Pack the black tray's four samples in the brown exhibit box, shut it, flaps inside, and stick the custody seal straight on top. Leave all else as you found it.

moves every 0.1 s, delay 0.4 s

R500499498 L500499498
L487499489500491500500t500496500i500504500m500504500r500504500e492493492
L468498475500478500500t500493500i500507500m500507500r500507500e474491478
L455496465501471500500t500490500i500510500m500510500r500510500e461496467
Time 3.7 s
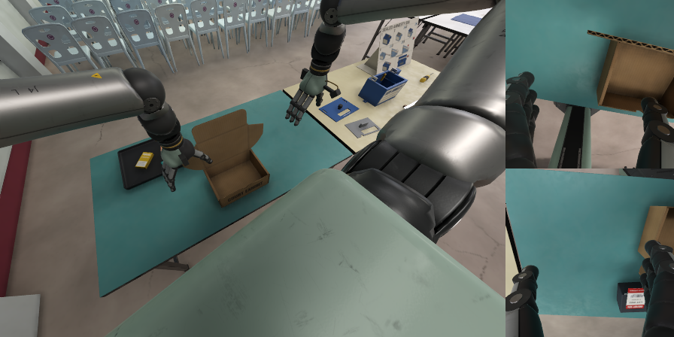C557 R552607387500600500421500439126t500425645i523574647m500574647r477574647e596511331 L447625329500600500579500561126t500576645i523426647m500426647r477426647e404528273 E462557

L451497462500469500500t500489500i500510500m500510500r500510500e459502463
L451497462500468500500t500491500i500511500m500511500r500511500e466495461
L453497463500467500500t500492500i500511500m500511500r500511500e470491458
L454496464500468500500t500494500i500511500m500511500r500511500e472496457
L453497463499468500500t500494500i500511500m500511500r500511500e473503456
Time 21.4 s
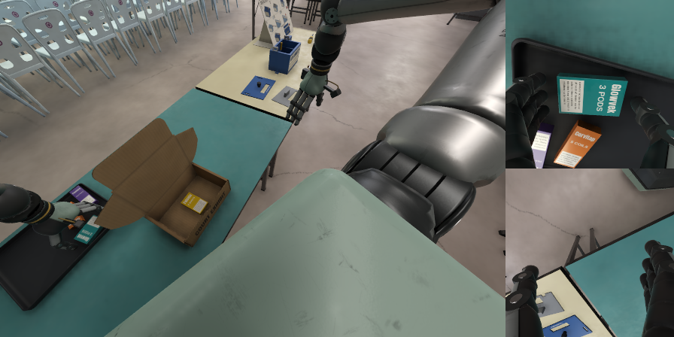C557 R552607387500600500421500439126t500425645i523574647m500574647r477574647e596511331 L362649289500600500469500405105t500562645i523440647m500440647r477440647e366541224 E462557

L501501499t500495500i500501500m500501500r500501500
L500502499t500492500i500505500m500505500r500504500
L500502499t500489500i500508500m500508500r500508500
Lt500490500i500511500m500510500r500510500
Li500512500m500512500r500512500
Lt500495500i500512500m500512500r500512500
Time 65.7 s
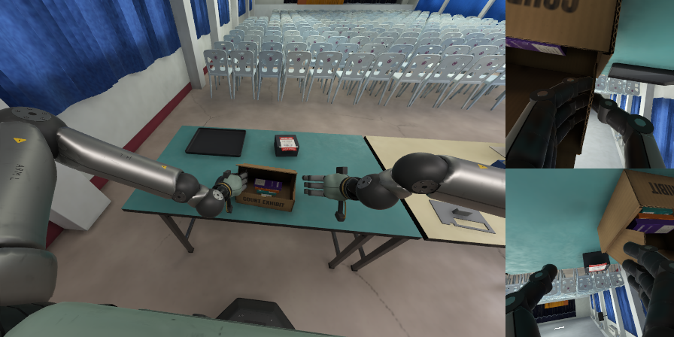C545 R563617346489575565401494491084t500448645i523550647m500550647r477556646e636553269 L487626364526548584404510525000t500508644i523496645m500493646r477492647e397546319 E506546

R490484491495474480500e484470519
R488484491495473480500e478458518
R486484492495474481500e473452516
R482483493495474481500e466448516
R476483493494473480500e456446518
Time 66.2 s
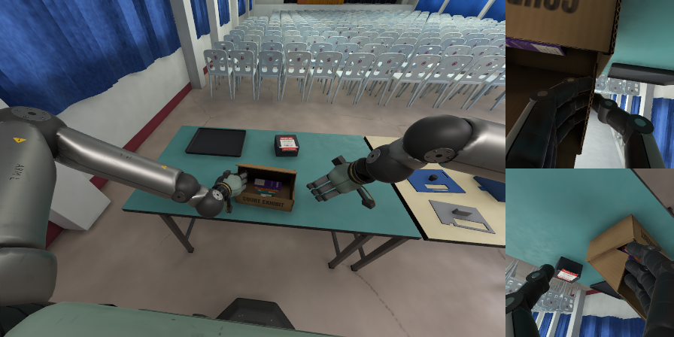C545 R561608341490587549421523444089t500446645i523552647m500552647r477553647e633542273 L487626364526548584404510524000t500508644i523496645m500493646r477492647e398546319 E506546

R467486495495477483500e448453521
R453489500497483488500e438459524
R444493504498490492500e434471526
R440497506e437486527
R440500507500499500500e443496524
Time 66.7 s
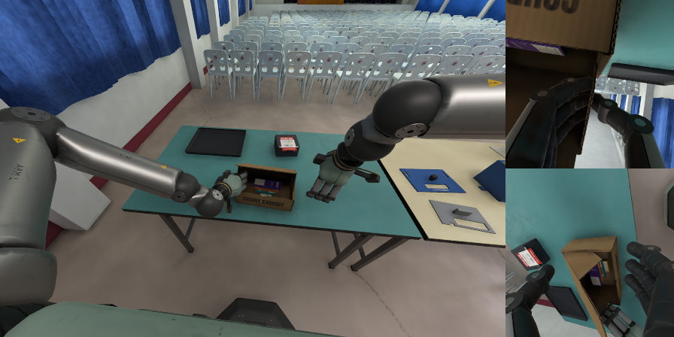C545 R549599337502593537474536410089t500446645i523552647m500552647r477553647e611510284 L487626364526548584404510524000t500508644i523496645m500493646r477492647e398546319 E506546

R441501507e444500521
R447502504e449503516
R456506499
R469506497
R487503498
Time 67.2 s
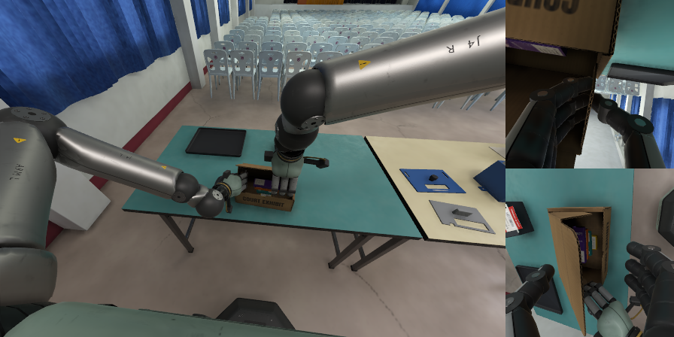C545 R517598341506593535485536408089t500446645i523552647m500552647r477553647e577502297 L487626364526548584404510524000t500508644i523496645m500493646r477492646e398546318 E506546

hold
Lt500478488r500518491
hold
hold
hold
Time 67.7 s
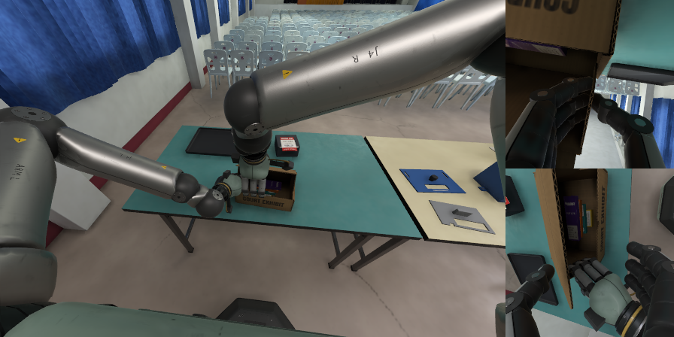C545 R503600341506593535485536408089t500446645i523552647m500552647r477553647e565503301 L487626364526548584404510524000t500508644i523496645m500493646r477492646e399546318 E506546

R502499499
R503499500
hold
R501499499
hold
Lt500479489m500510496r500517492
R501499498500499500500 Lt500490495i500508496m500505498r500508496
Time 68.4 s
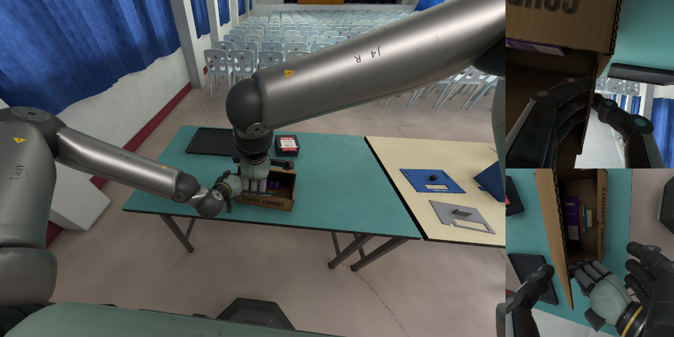C545 R504600342505593535485536408089t500446645i523552647m500552647r477553647e565503301 L487626364526548584404510524000t500509644i523496645m500494646r477492646e398546318 E506546

R502500497 L501499498t500500499i500500501m500499500r500500501
R502501497500498500500 Lt500501500i500499500r500499500
R501501497500498500500 Lm500499500
R501501497500498500500 Lt500500499i500499499r500499499
R502501496500498500500 Lt500501500i500498500m500498500r500499500
R502501496500498500500 L503498494498500499500t500505500i500494500m500495500r500494500
R501501497 L503494488496499498500t500510500i500489501m500491500r500491500
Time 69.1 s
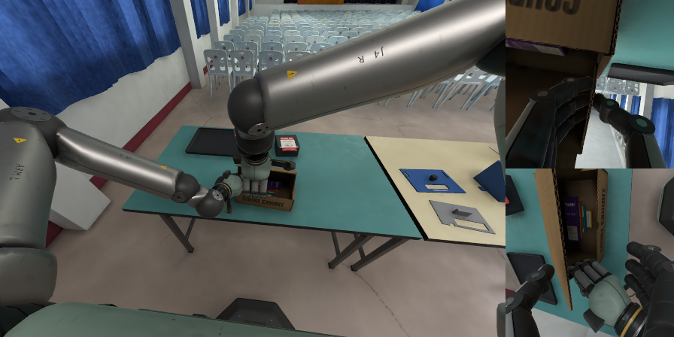C545 R504600341505593535487536407089t500446645i523552647m500552647r477553647e566503301 L487626364526548584404510524001t500511644i523495646m500493646r477491647e398546318 E506546

R500500497 L502492485495498498500t500515500i500486501m500488501r500489500
R500500497 L500491486494498498500
R500501497 L499490486494498499500t500505500
L498489485494499501500i500497500m500497500
R501501497 L499490487495500502500t500498500e518493512
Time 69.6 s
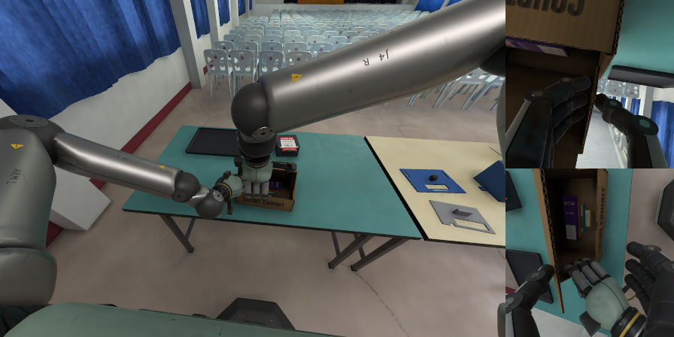C545 R504601340504593535490536407089t500445645i523552647m500552647r477553647e567504301 L488625361527550583404512524010t500516645i523490646m500488646r477486647e395551317 E506546

R501501496 L499494491497499501500e514485510
R500501496500501500500 L486497496498499501500e486492493
R499502497500503500500 L468499501e451502466
R496507493500504500500 L452499507494500501500e435501447
R494513488500505500500t500502501 L444497514488500501500e441492443
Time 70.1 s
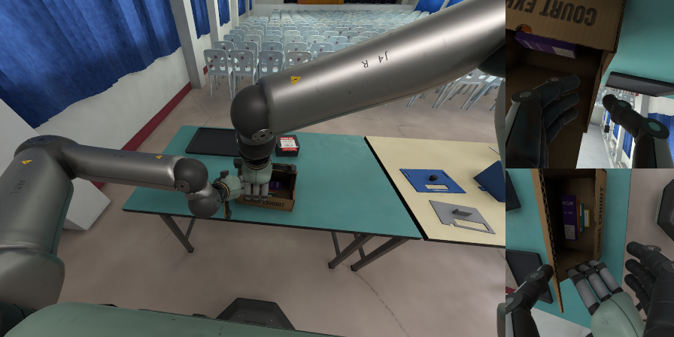C545 R504602339504593535490536407090t500445645i523552647m500552647r477553647e566504301 L487620354526558577403516521029t500525645i523479646m500479647r477478647e398560318 E506546

R495518486500505500500 L455499526482504498500e460488454
R497520486500505500500 L469504541477507494500
R499519489t500503500 L488506549476509490500
R500519490 L504508551476511488500e519497526
R500519490 L513509547479511487500e530497536
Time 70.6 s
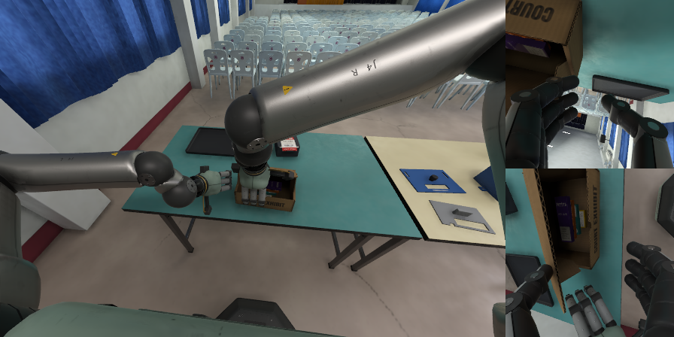C545 R503606335506593535484536408090t500444645i523552647m500552647r477553647e562506303 L466620358524569568403517517028t500524645i523478646m500478647r477478647e373555297 E506546

R500516491 L514507542483509488500e536498537
R499515492 L512507538484508490500e543495540
R499513493 L511507533486507491500e550492536
R500512495 L510505527489505493500e548492530
R500509496t500501500 L508504522491504494500e547497526
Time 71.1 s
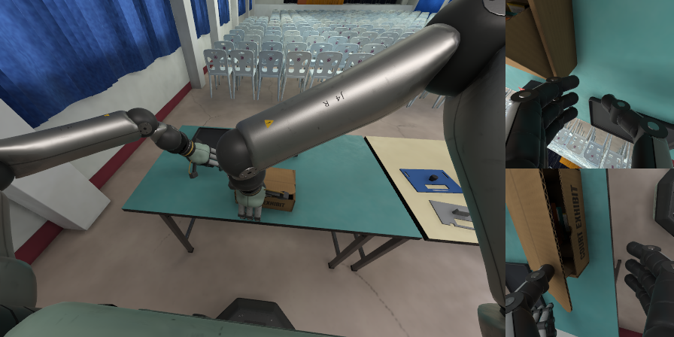C545 R501617330507593535481536409088t500446645i523552647m500552647r477553647e557511306 L464625383549583528413544522028t500524645i523478646m500478647r477478647e383553308 E506546

R500508496 L508505520491504494500e553504524
R500509496 L508505521491504494500e562510524
R501509497 L509503517493503496500e558515518
R501506498 L511501510497502498500e541514510
R500505497t500501500 L510504504498501499500e527514505
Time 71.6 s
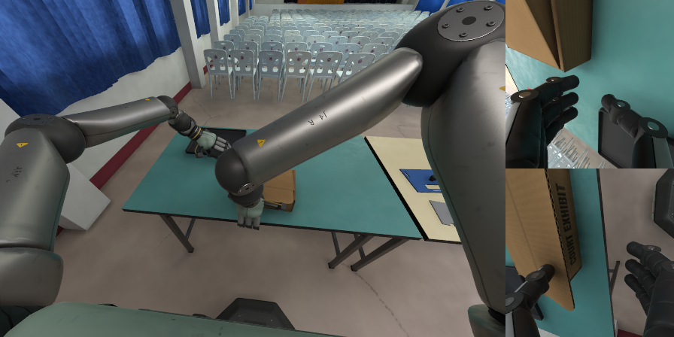C545 R500624327508593535481536409088t500446645i523552647m500552647r477553647e554515308 L469629398562579504422560520028t500524645i523478646m500478647r477478647e403551321 E506546

R500504497t500499500 L510504502498501498500e523516503
R500505498 L511505502498501498500e523519502
R501506498 L511505503498501499500
R501505499 L511504503498501499500e525525500
R501505498t500501500 L512504504498500498500e519528498
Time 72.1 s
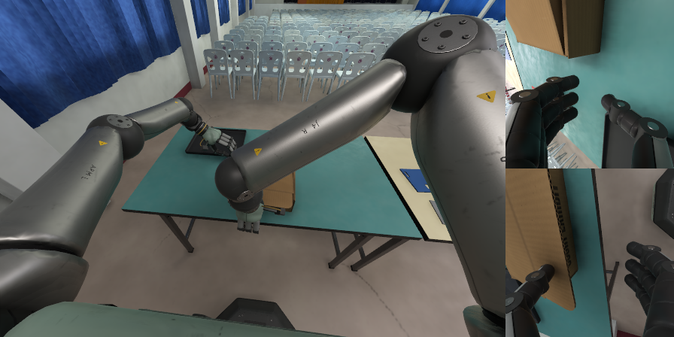C545 R500627326508593535481536409088t500446645i523552647m500552647r477553647e552517309 L474631405567574492428567516028t500524645i523478646m500478647r477478647e427556329 E506546

R501506498 L514505500498501498500e514531495
R500513498e496508504 L527512493e512522496
R500519499e494512505 L541518490e514511496
R501521501e496515506 L545520488e512503498
R502521503e498516506 L542519486e509499500
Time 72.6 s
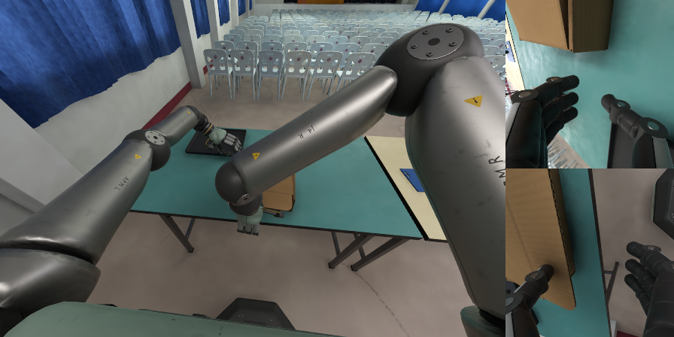C545 R500630326507593535481536409089t500445645i523552647m500552647r477553647e551519309 L480634408569571487430570515028t500524645i523478646m500478647r477478647e439566329 E506546

R503518506 L532513484
R502518507t500500501 L523509482
R502516507 L511504488
R502510507499500501500
R503497510504500500500t500505501
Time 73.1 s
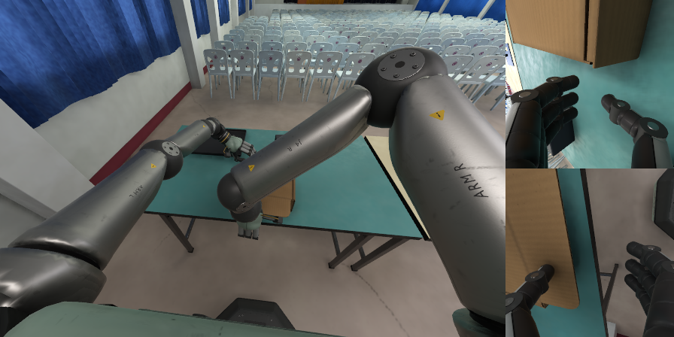C545 R500640327508593536481536409089t500445644i523552647m500552647r477553647e548526312 L501644404569571485431571515028t500524645i523478646m500478647r477478647e443569329 E506546

R504486513510500498500t500505501
R504479516513500497500
R503479516512500497500
R505485519508500498500t500499500
R506492523t500498500
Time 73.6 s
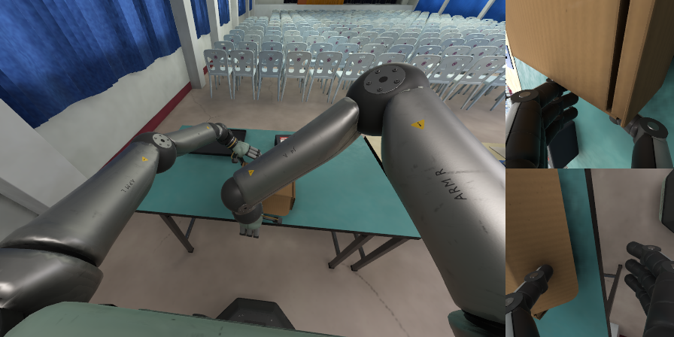C545 R501644331508591540481540411088t500446645i523552647m500552647r477553647e547528313 L505646400569571486431571515028t500524645i523478646m500478647r477478647e441567329 E506546

R506491522503500500500e509494500 Li500499501
R505486518504500500500
R504481516504500499500
R503481515504500499500 Li500501500
R503481515504500499500
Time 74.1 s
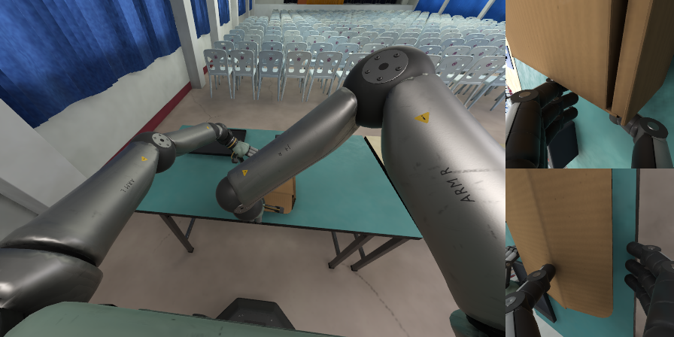C545 R504636342512583555483556419087t500447646i523552647m500552647r477553647e545524311 L505646400569570485431571515028t500524645i523478646m500478647r477478647e441567329 E506546

R504481514503500500500 Li500501499
R505485519500500501500
R506492526496501501500
R507499530493501501500r500499500
R508504531491500502500e516509505 Li500499500
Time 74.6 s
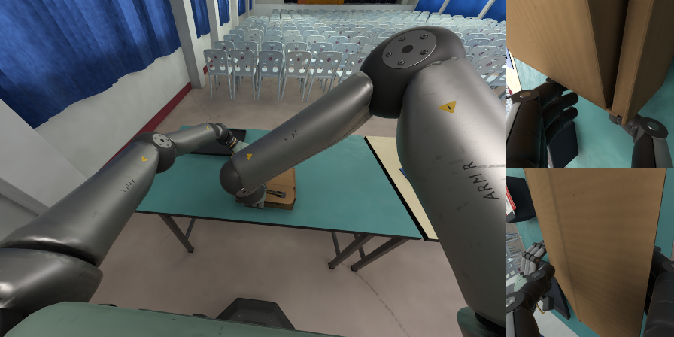C545 R505627351513579560484562423088t500446646i523552647m500552647r477553647e547518309 L505646400569570485431571515028t500524645i523478647m500478647r477478647e441567329 E506546

R508506531491500502500t500499499r500498500e512510505
R507504526492500502500
R503494506500500500500r500498500
R499485486509500499500t500501500 Li500499500
R496479475512500498500r500497500
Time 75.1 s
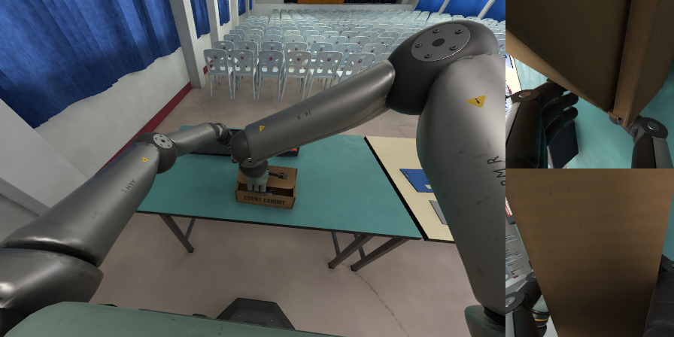C545 R508624364511584553483554418090t500445645i523553647m500553647r477554646e556518309 L505646400569571486431571514028t500524645i523479646m500478647r477478647e441567329 E506546

R495476473511501498500
R495478473509501498500
R495479473507500499500r500501500e486484489 Li500499501
R496478474503500499500e492482488
R496475476498500500500e501482489 Li500501500
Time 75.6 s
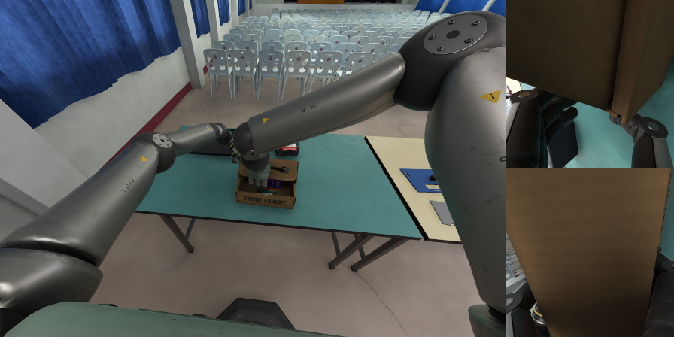C545 R508619365512581557483558420090t500445645i523553647m500553647r477553646e556515308 L505646400569570485431571514028t500524645i523478646m500478647r477478647e441567329 E506546

R497473478495500501500e507480487 Li500501500
R498475481493500501500e506475482
R499484488e503483486
hold
hold
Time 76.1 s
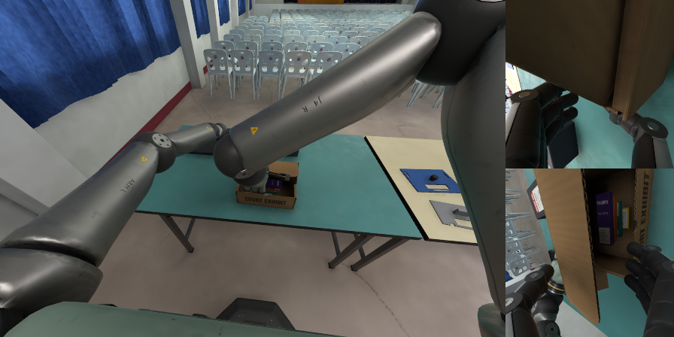C545 R506606351513576564484565426090t500445645i523553647m500553647r477552646e551505302 L505646400569570485431571515028t500524645i523477647m500478647r477478647e441567329 E506546

R500500500
hold
hold
L501497497
hold
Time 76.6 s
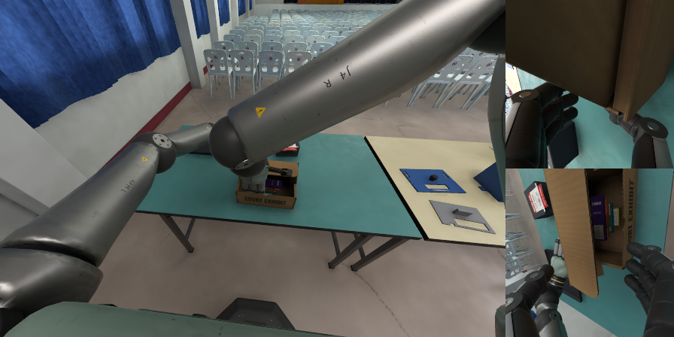C545 R504599346512580559484561422090t500445645i523553647m500553647r477552646e553497296 L505646400569570485431571515028t500524645i523478647m500478647r477478647e441567329 E506546

L501498498
hold
hold
Li500500499
R503491503497499501500
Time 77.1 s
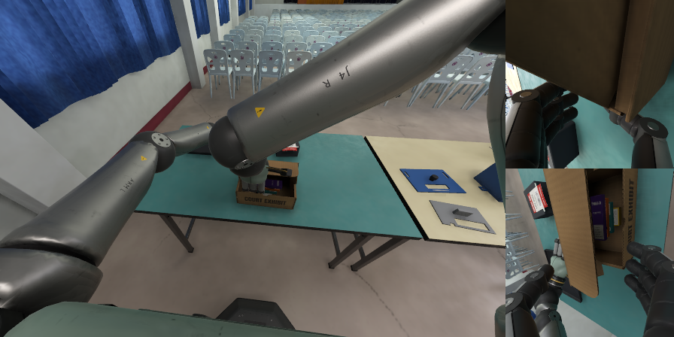C545 R504599346512580559484560422090t500445645i523553647m500553647r477552646e552497296 L506646400569570485431571515028t500524645i523478647m500478647r477478647e441566329 E506546

R506478511492497502500
R509473521489497502500 Li500499500
R510478528488497502500
R507488531490498502500
R506495534491499501500e499510508
R504504524493500501500
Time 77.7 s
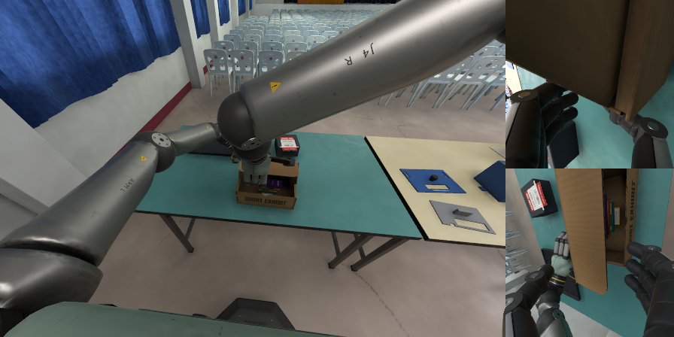C545 R506594350510584553485554417090t500445645i523553647m500553647r477553646e558496295 L506646400569570485431571515028t500524645i523479646m500478647r477478647e441566329 E506546

R501512507
R500518494499500500500
R500520490
R499520491
R499520492
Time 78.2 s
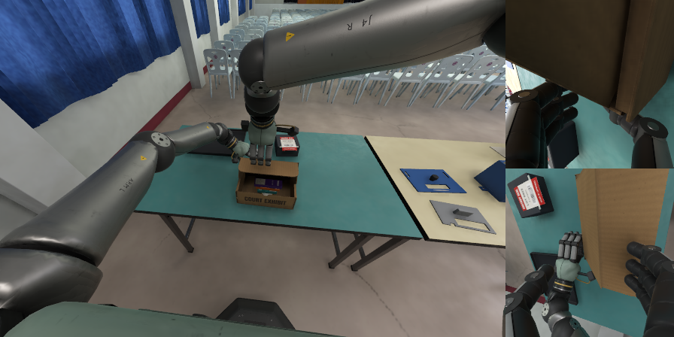C545 R509591365506592538485538409090t500445645i523553647m500553647r477553646e563499297 L506646400569570485431571515028t500524645i523478646m500478647r477478647e441566329 E506546

R500520493
R500520494 Li500500501
R500519496
R501521497
R501521500e497511507
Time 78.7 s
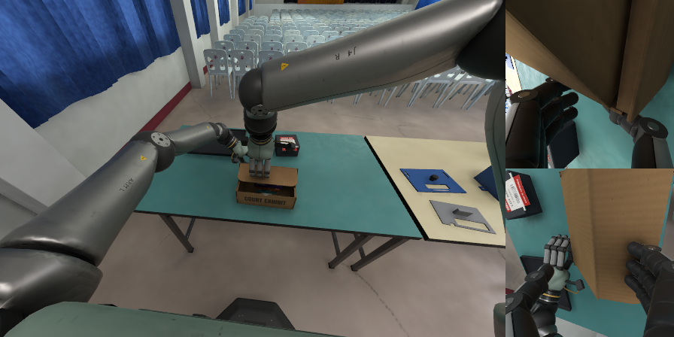C545 R508602361506593537486538408090t500445645i523553647m500553647r477553646e563504301 L506646400569571485431571515028t500524645i523478646m500478647r477478647e441566329 E506546

R501520502501500500500r500500501e495511507
R501516505502500500500e496511507 Li500501499
R502512508e497510506
R503508511500500500500m500498500
R503506512498500501500i500498500r500497500
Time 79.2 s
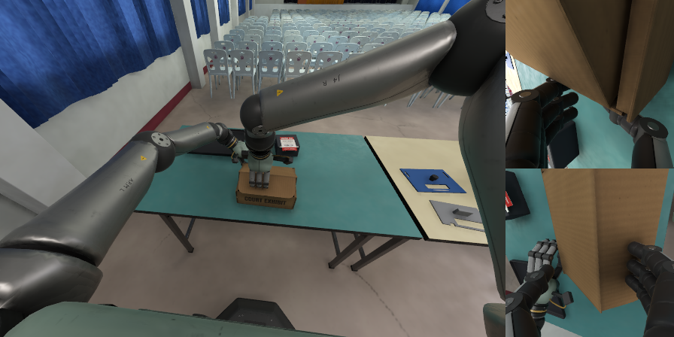C545 R508614360506593537486537408091t500445645i523554647m500554647r477554646e562510305 L506646400569571485431571515028t500524645i523478647m500478647r477478647e441566329 E506546

R502509509497500501500i500497500m500497500
R502514505496500501500m500496500r500496500
R501517502492500501500i500496501m500496501 Li500499500
R501517501488500501500i500496501m500495501r500495501
R501516500485500502500i500495501r500495501
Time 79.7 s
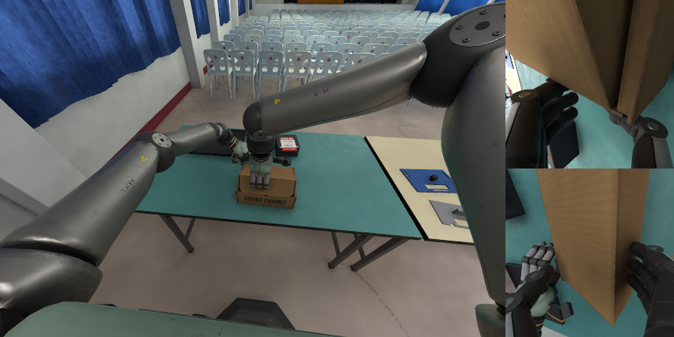C545 R509620364505594535485535408092t500445645i523555646m500555646r477555646e561514308 L506646400569571486431571514028t500524645i523479646m500478647r477478647e441566329 E506546

R500515497482501503500m500495501r500495501
R500512496483501503500 Li500499501
R501512495486500502500r500496501
R501511491493499500500t500505502
R500505483504499499500t500506503i500498500r500497500
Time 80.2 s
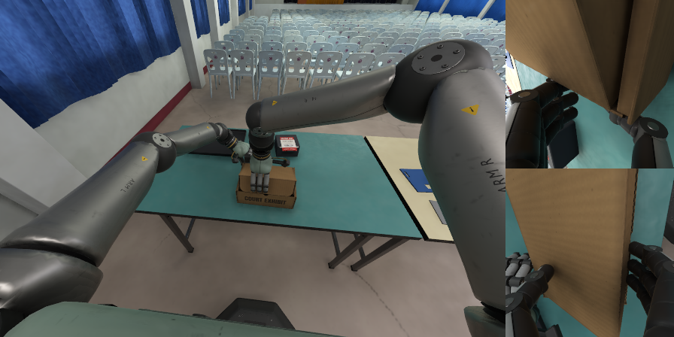C545 R509628364501600510484510402092t500443644i523553647m500553647r477553647e559524312 L506646400569571486431571514028t500524645i523478646m500478647r477478647e441566329 E506546

R498499474510500498500t500509503 Li500498500
R497494469510500499500t500512503i500501500m500499500e509485494 Li500499500
R496491467509500499500t500511503m500501500r500499500
R495491466508500499500t500509502i500502500m500502500 Li500501500
R496501473506500499500t500507501r500500499
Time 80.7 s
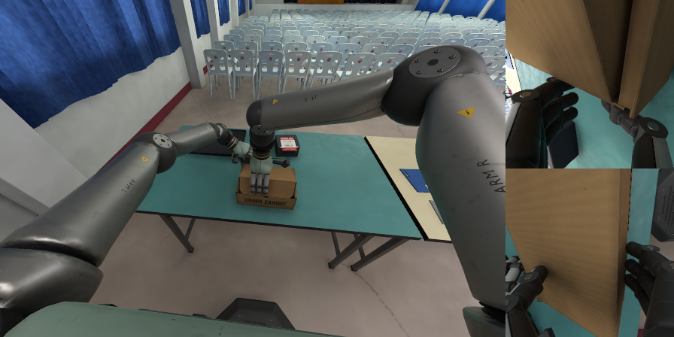C545 R508628358502599513484513402094t500439644i523551647m500551647r477551647e561522311 L506646400569570485431571514028t500524645i523478647m500478647r477478647e441566329 E506546

R498517485503500500500t500505500r500501500
R500526493501500500500t500503500r500502500
R500526496t500502499r500502500
R500521497t500500499
R501516497t500499499r500501500
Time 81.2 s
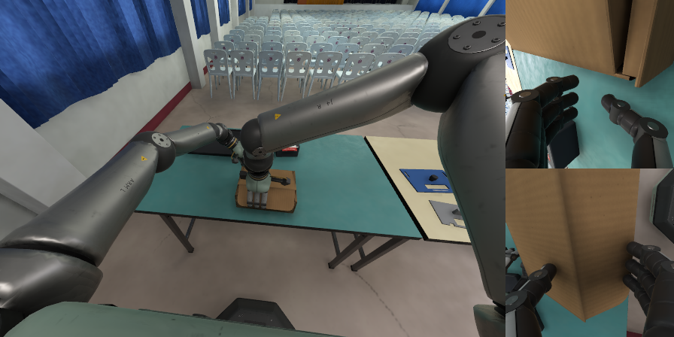C545 R506627346504596526484527405086t500448646i523552647m500552647r477550647e563517309 L506646400569570485431571515028t500524645i523478647m500478647r477478647e441566330 E506546

R501511498500499500500t500498500
Rt500499500
R501508501
hold
hold
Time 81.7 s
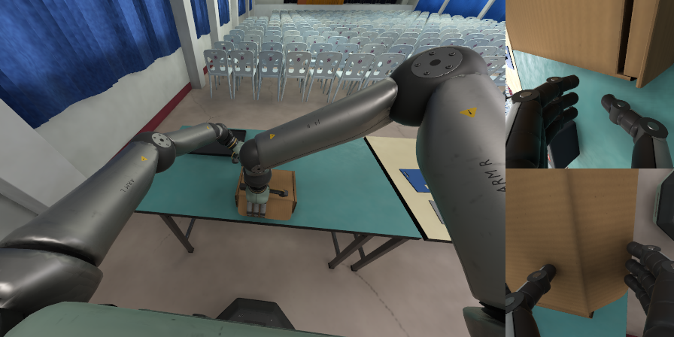C545 R506637345504596529485530406088t500446644i523552647m500552647r477553647e560524313 L506646400569571486431571515028t500524645i523478647m500478647r477478647e441567330 E506546

R501506500496500500500
Rt500503502r500499500
R501503500499499500500t500506501i500496500m500497500r500496500 L499500497500499500500
R501499499502498500500m500496500r500495500e498496498 L498499494500497500500
R501497500503498499500i500496500r500495500e497495498 L497498492500497500500
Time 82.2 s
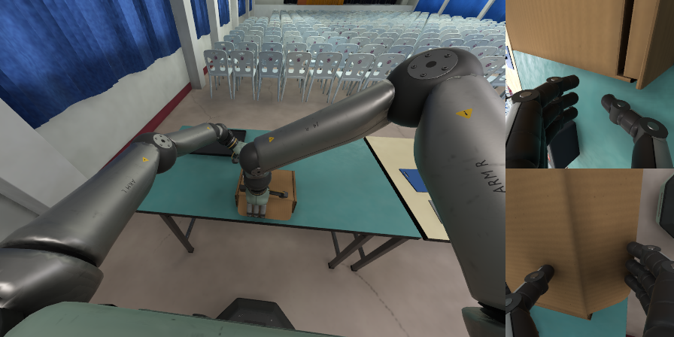C545 R506638345504595531485531406089t500446644i523552647m500552647r477553647e560524313 L506646400569571486431571515028t500524645i523478647m500478647r477478647e441567330 E506546

R500496501503499499500i500496500m500496500r500495500 L497498491500497500500
R500495502504499500500i500496500m500496500 L497498491500497500500
R501494502505500500500t500502500 L498498491500497500500
R502492502506500499500t500503500 L499498494
R501491502506500499500t500508500i500496500m500496500r500495500 L500499497500499500500
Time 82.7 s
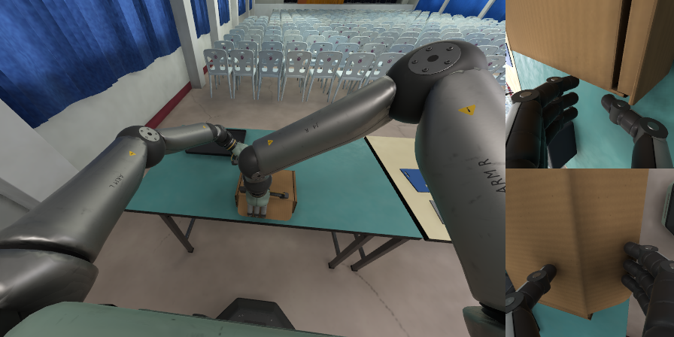C545 R506637344505593535487536407082t500449645i523549647m500549647r477548647e559522311 L505646397570571488431571512028t500524645i523478647m500478647r477478647e436563329 E506546

R501491503505500500500t500519498i500490499m500490499r500489499
R502491505t500525497i500486499m500486499r500487499
R502490507t500496500i500503500m500503500r500504500
R502488507m500507500
R501486508499500500500
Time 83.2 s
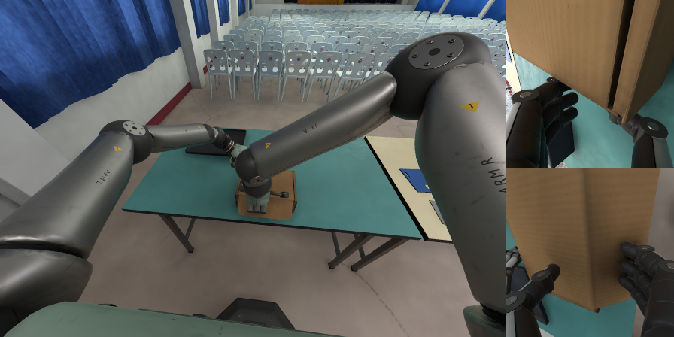C545 R506633346506589544488545411071t500455645i523544647m500544647r477543647e557520310 L504646395570570491430571509028t500524645i523478647m500478647r477478647e430559329 E506546

R501485508498500500500
R502485508498500500500t500496500
R502485508498500500500
R502486507497500500500
R502487507
